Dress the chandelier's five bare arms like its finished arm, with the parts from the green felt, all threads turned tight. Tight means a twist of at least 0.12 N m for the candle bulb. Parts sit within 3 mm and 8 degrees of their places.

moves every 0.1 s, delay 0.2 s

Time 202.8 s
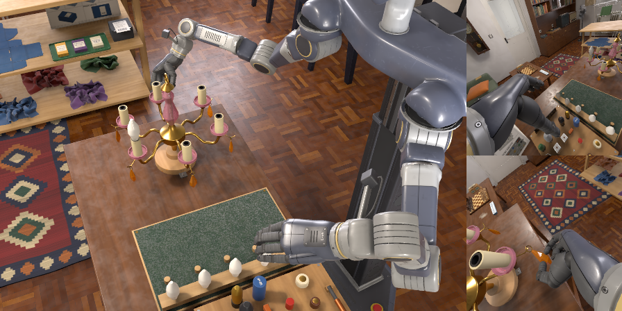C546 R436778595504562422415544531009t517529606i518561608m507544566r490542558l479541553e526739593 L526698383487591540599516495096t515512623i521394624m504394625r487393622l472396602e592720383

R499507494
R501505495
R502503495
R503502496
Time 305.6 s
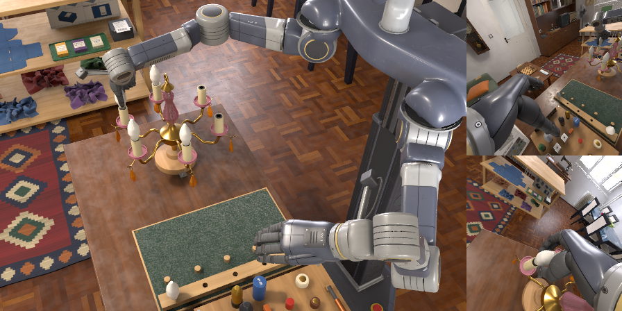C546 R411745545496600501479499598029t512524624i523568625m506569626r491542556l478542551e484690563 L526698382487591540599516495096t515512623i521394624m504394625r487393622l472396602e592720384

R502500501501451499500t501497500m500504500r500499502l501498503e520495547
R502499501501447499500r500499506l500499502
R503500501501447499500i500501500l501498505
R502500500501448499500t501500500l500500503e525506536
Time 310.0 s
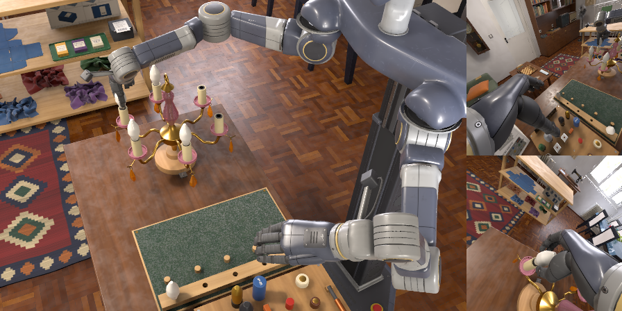C546 R411745545497600501457498590033t513523624i524571625m506571625r490543556l478542551e485691568 L526698382487591540599516495096t515512623i521394624m504394625r487393622l472396602e592720383

R503501501501447499500t501499500e526501542
R502501500501447499500t501499500
R501499500501451500500i500501500r500499505l501498503e521503526
R501499500500457500500l501498503
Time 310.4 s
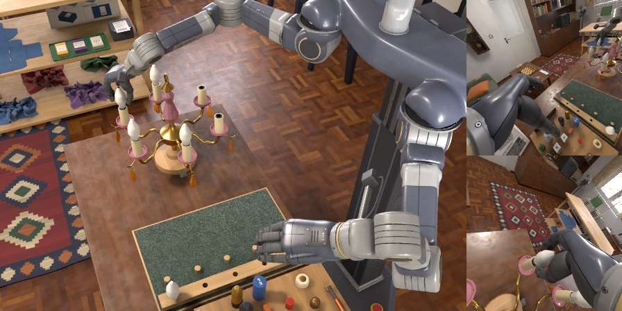C546 R411745545498600501405497531037t514521624i524572625m506573625r490541559l478541553e496691588 L526698383487591540599516495096t515512623i521394624m504394625r487393622l472396602e592720383

R501499501500461500500m501500500r500499505l500500502
R501500501500463500500r500500502l500500502
R500500501500463500500r500500502e498516496
R501500501501463499500l501500502
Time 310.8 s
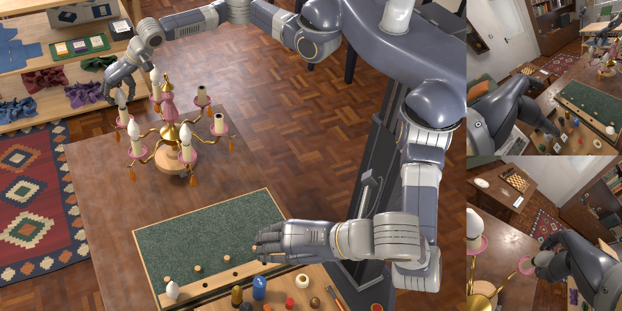C546 R411745545497600501406498467037t515521624i524573625m506573625r490540564l478539556e503695597 L526698383487591540599516495096t515512623i521394624m504394625r487393622l472396602e592720383

R501499501502461500500t500505500i500496500m500495500r500500501l501500502
R501500500502458500500
R501499500501458500500i500496500m500494500
R501499499500466500500t500501500i500496500m500495499
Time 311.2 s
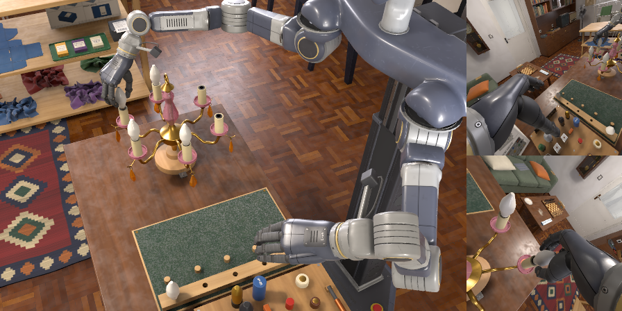C546 R411745546497600501440499420033t515523624i524571625m507570626r490540566l479539559e500701593 L526698383487591540599516495096t515512623i521394624m504394625r487393622l472396602e592720383

R501499499501480500500t500499500i500496500m500499499
R502498500501498500500t500502499i499501500m500499499
R503498501500515500500t501512498i499498500m500496499r500500499l500500499e511502518
R502499502500531500500t502520495i499493498m499491497r500500497l500500497
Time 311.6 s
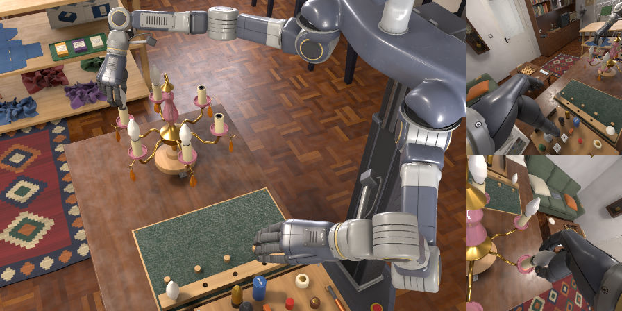C546 R411745545497600500477500403029t515522625i524567625m507567625r490540566l479539559e491699580 L526698383487591540599516495096t515512623i521394624m504394625r487393622l472396602e592720383

R502499501499541501500m499490497l501500497
R502499499498542501500t503519495i499491497m499489496r500500497e523495528
R502499499498540501500t503521494i498490497m500488495r500500497l501501498
R502498499499538501500i498490497l501501498
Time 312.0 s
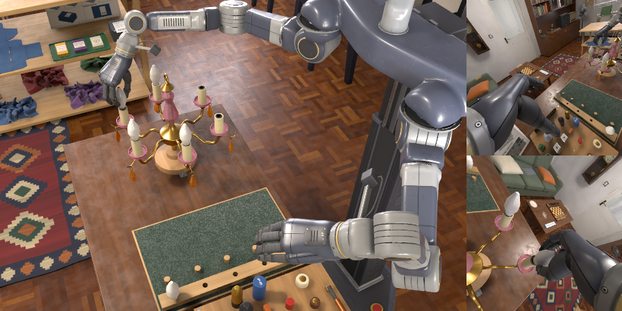C546 R411745546498600501434499425026t514526624i524567625m506566625r490540563l479539557e499701591 L526698383487591540599516495096t515512623i521394624m504394625r487393622l472396602e592720383

R502499499499538501500r500500497l500500498e502492503
R501498499499538501500l500500498e496499496
R501498499499539501500r500501497l500500498
R501498499499544501500
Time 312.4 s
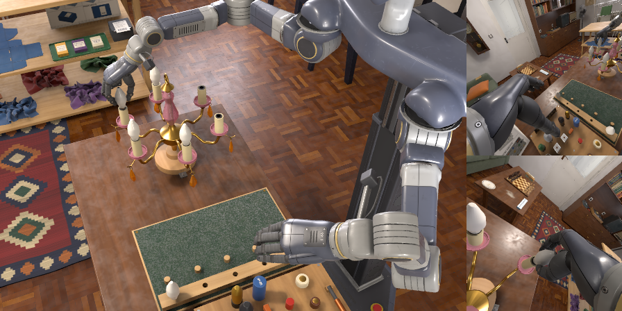C546 R411745546498600501403498474025t514527624i523567625m506566625r490540560l479540554e503696597 L526698383487591540599516495096t515512623i521394624m504394625r487393622l472396602e592720383

R501498499499548501500r500501498l500501498
R500498499499551501500e473492465
R500498499499553501500
R500498499500554501500r500501499l500501499
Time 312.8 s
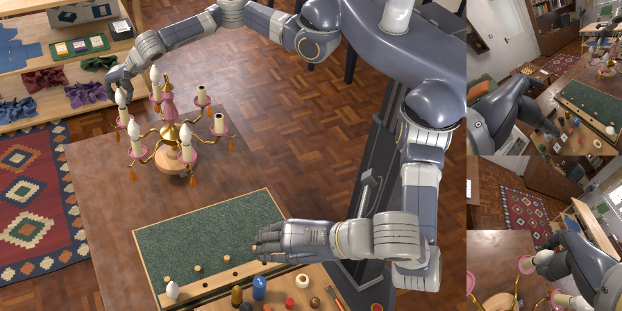C546 R412745546498600500409498541025t514526624i523567625m506566625r490541557l478541552e497694590 L526698383487591540599516495096t515512623i521394624m504394625r487393622l472396602e592720383

R499498499500554501500t503518495i499491498m499490497e475499443
R500498500500543501500t501508498i500496499m500496498
R500498500500527501500t501500500i500501500m500501500r500499501l500499501
R500498500500508501500t501498500i500502500m501502500
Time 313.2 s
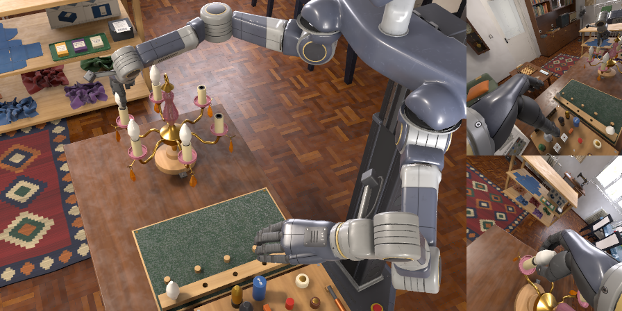C546 R412745545498600500466499594025t514526624i523567625m506566625r490542556l478542551e486693570 L526698383487591540599516494096t515512623i521394624m504394625r487393622l472396602e592720383

R501498501501490501500t501497500i500503500m500502500
R501498501501470500500t501496500i500503500m500503500
R501499501501455499500e518497545
R501499501501448500500i500501500
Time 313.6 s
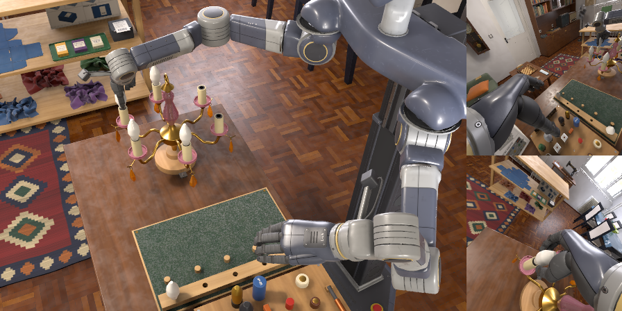C546 R411745545497600501467499594032t514523624i524570625m506569625r490541557l478541552e485693565 L526698382487591540599516495096t515512623i521394624m504394625r487393622l472396602e592720383

R501499501501447500500m500502500r500500502l501500502e526501545
R501500501501447500500i500501500r500498503l501499504
R501500500501448500500r500499505l500499503e524504531
R501500500501453500500t501499500l500499505e519503522
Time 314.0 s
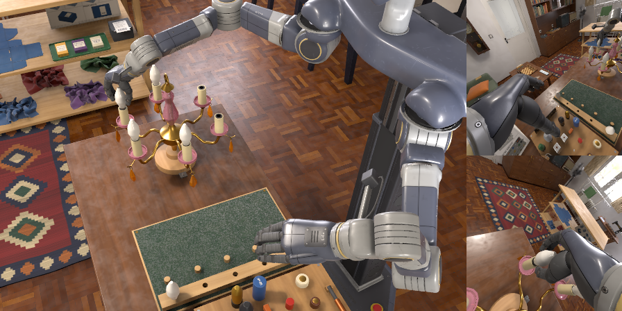C546 R411745545498600501410498542036t514521624i524572625m506572625r490541559l478540553e494693586 L526697383487591540598516495096t515512623i521394624m504394625r487393622l472396602e592720383

R501498501501458501500
R500499501500461500500r500500502l501500503
R500499501500462500500r500500502
R501499501501461500500r500500502e494513492
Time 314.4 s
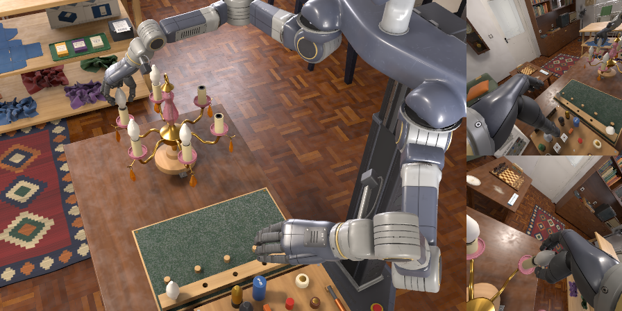C546 R412745545497600501404498474037t515520624i524573625m506573625r490540563l478539558e503695596 L526698383487591540599516495096t515512623i521394624m504394625r487393622l472396602e592720383

R501500500501461500500t500504500i500496500m500495500r500501502l500500501
R500500500501459500500
R501500501502456500500t500504500i500496500m500495500
R501499500501462500500t500503500i500496500m500496500
